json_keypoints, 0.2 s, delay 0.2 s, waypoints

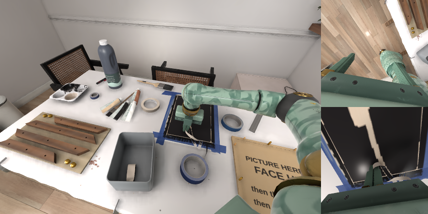R 457 -324 767, -1 2 -100, -69 -72 -1, 1. L 386 432 1089, 0 0 -100, 0 -100 0, 110. Base. Head -29 44. Camera 186 -39 1269, 63 -35 -69, -48 -88 0
{"right": {"points": [458.1, -325.9, 886.5, 464.8, -316.2, 766.7, 450.0, -331.6, 766.5]}, "left": {"points": [385.7, 432.2, 1209.5, 385.8, 367.3, 1089.4, 385.8, 497.3, 1089.6]}, "base": [0.0, 0.0, 0.000], "head": [-0.498, 0.764]}

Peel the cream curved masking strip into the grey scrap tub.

{"right": {"points": [450.8, -327.9, 896.6, 457.4, -319.5, 776.6, 443.7, -334.1, 776.5]}, "left": {"points": [385.9, 432.3, 1209.5, 385.8, 367.3, 1089.5, 385.8, 497.3, 1089.5]}, "base": [-0.3, -0.1, 0.000]}
